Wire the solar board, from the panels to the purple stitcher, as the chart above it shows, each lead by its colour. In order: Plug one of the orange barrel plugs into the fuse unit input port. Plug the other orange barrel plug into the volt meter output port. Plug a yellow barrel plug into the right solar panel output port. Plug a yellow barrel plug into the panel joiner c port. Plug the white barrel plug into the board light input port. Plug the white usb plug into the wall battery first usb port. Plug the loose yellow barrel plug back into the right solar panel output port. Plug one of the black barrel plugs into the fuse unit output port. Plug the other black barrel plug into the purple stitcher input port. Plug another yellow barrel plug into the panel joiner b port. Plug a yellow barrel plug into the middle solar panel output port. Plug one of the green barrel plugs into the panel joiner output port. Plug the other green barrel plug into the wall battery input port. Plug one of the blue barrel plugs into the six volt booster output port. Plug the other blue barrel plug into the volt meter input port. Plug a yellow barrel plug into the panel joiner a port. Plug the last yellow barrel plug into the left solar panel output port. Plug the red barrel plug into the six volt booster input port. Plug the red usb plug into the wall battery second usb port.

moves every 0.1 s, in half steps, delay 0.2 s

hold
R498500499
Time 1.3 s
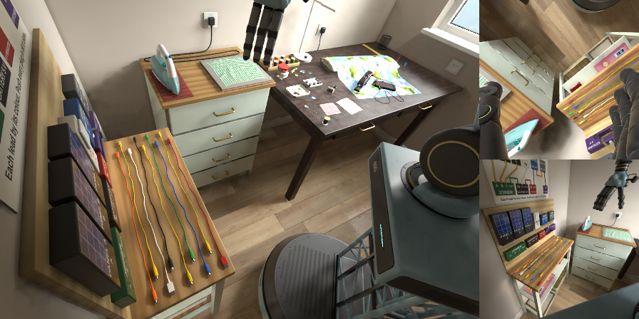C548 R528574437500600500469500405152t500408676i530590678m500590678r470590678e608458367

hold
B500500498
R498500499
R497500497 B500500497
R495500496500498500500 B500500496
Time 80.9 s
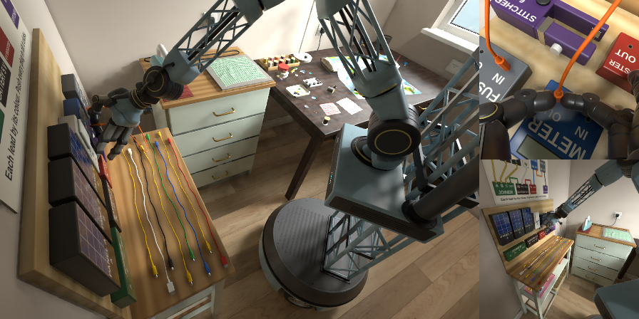C548 R401630390417555493540550423004t500484658i530599674m500512660r470605672e547522420

Rt500507496i500499500m500489494r500502499
R500500500t500501500i500502499m500499500r500501500
R503500500t500499500i500503499m500501500e501504514
R504500501e503504521
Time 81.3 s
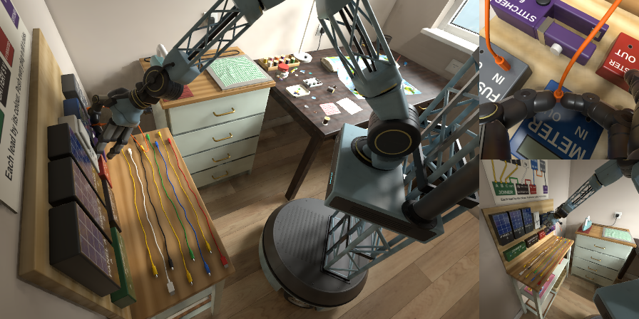C548 R401630390417555493540550423005t500484658i530595676m500512660r470605672e547522420

R505500504t500499500m500501500e503504518
R504500501t500499500m500501500e504502514
R503500503t500495499i500501499m500505499r500502499
Rt500495499m500504499
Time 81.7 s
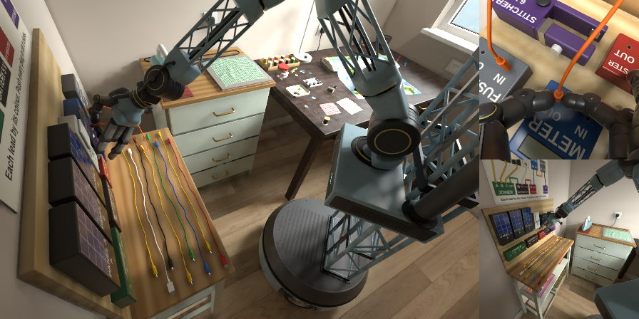C548 R401630390417555493540550423008t500482658i530598675m500513660r470604673e547522422

Rt500496500i500505498r500504497
R501500498t500500501i500514492m500502500r500510493
Ri500519488m500501501r500514490
Rt500502500i500516489r500514489
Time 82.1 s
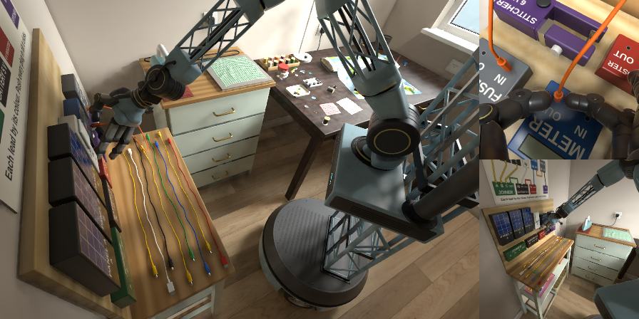C548 R402630391417555493540550423016t500478657i530602673m500517659r470607671e548522423

Rr500510491
R501498498i500506495r500506495
Ri500505496
Rr500505496
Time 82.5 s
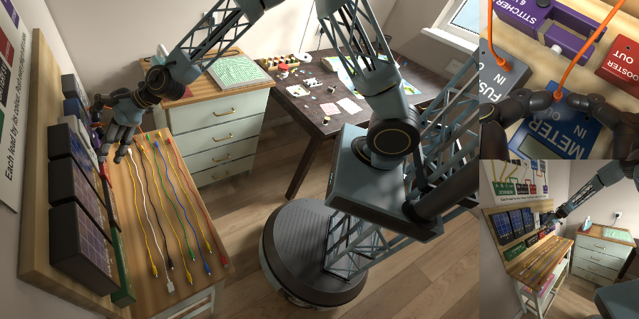C548 R402630391417555493540550423016t500479658i530619662m500518660r470618663e548522423

Ri500503498r500503497
Rr500502498
Rt500503500m500496500
Rt500505500i500501499m500495500r500503497
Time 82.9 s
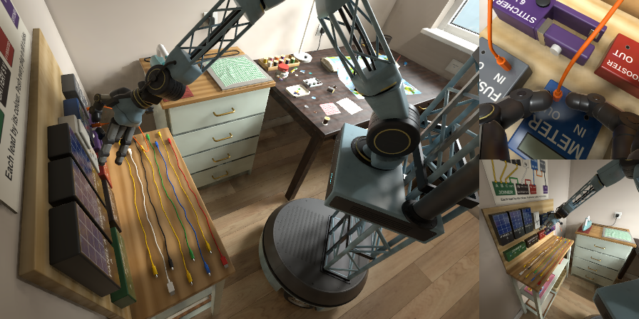C548 R402630390417555493540550423016t500479658i530624657m500518660r470622660e548522423

Rm500495500
Rt500504500m500495500
Rt500498500m500495500
Rt500499499m500499499
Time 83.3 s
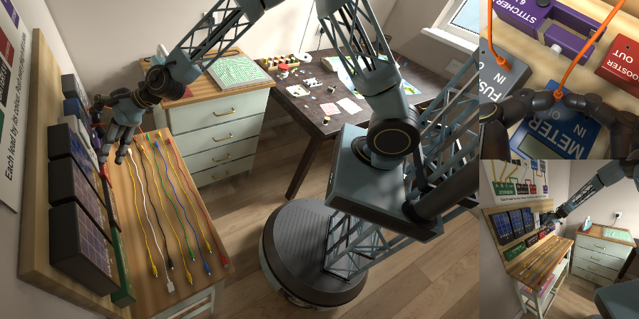C548 R402630391417555493540550423007t500483658i530623659m500514660r470621660e548522423

Rt500505497i500499500m500492495r500502498
Rt500511494i500496503m500486490r500498501
Rt500514492i500493506m500481487r500495504
Ri500494505m500481488r500494505
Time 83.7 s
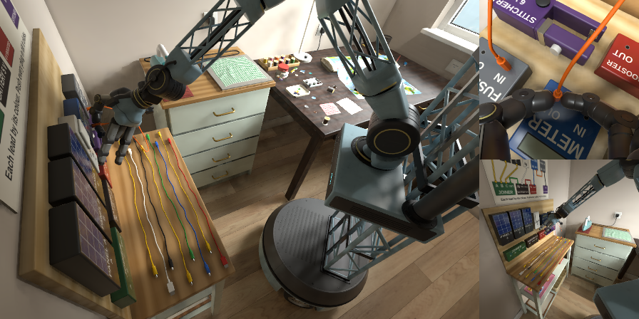C548 R402630390417555493540550423005t500483657i530621661m500511659r470620661e548522423

R500500500t500512493i500495504m500482489r500495504
R498500499t500514492i500495503m500480487r500495503
R494500498i500496503r500495503e496508507
R491502495i500497502e494510510
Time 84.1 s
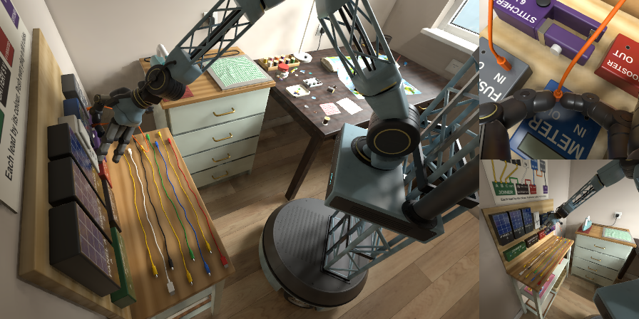C548 R402630390417555492540550424004t500483658i530612667m500511660r470613667e548522423

R488502495i500495503r500501499e492510503
R484502494i500498501
R482502493i500498501r500505497
R481502491i500497501m500480488
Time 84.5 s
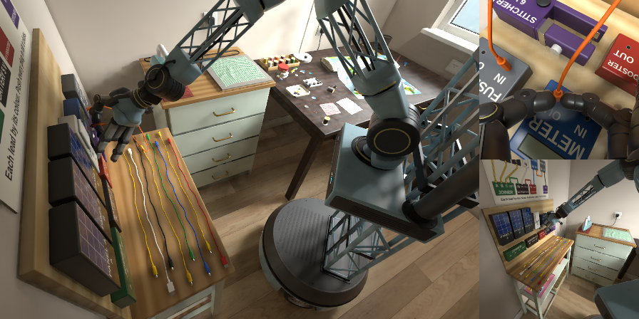C548 R401630390417555493540550423005t500484657i530606671m500512659r470603673e547524425

hold
Rt500513493i500496502
R493502496i500494503m500479487
R498500499
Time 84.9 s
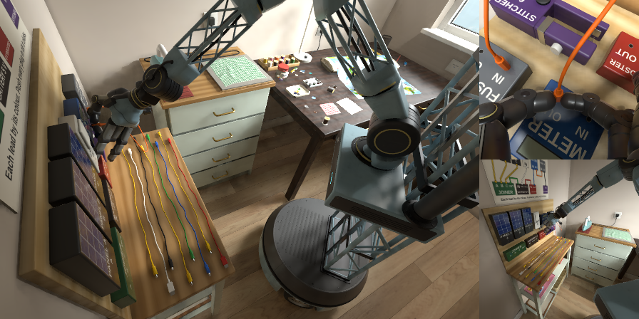C548 R400630390417556493540550423005t500484657i530603672m500512659r470607671e546524424

R503500500
R506498500i500496501
R506498500
hold
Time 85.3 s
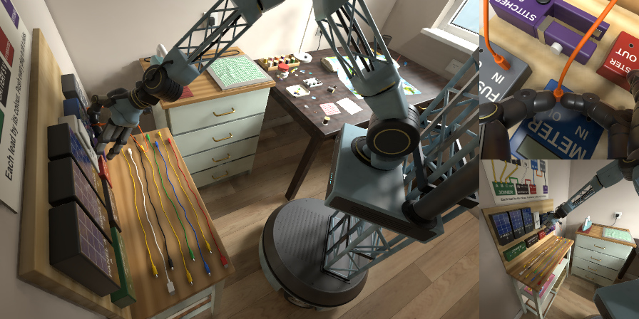C548 R400630390417555493540550423004t500484658i530598675m500511660r470606671e547524424

hold
R503500500t500507496m500489494r500501499
R501498498t500500499m500499500r500501500
R503500500t500499500m500501500
R503502503r500499500
R505504507t500499500m500501500r500501500
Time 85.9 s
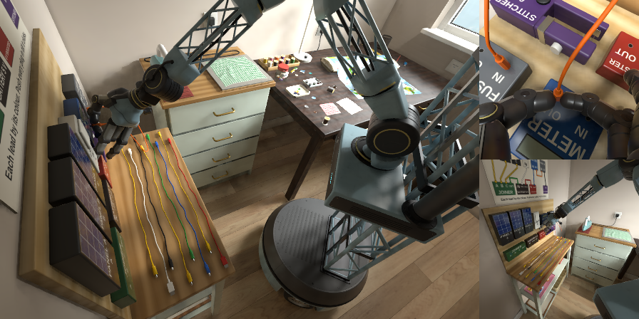C548 R401630390417555493540550423004t500483658i530595676m500511660r470605672e547523424

R508506509t500499500m500502500
R506504508t500495500i500502499m500506500r500505497
R505502507i500516492m500507499r500512492
R503502503i500520489r500515489
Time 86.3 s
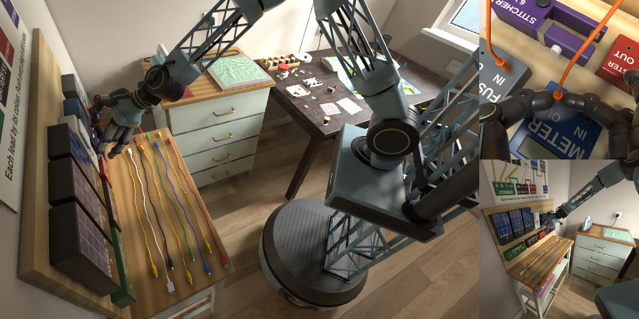C548 R402631391417556493540550423009t500481658i530595676m500513661r470604673e547524426

Rt500500499m500502500
Rt500501500i500514490r500509492
Rt500502500i500511491m500499500r500508493
Rt500503500i500509492
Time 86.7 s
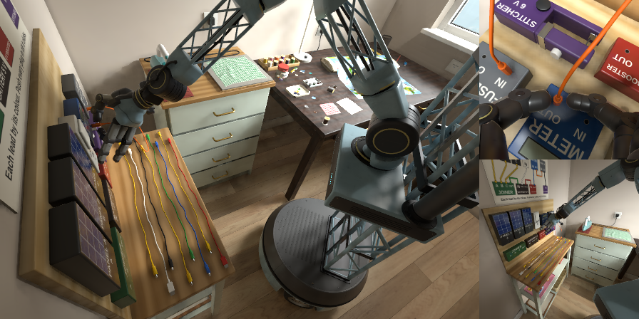C548 R402631392417555493540550423019t500478658i530612667m500520660r470617664e548524427

Rt500505500m500495500
Ri500503498
Rt500504500m500495500
Rt500498500m500495500
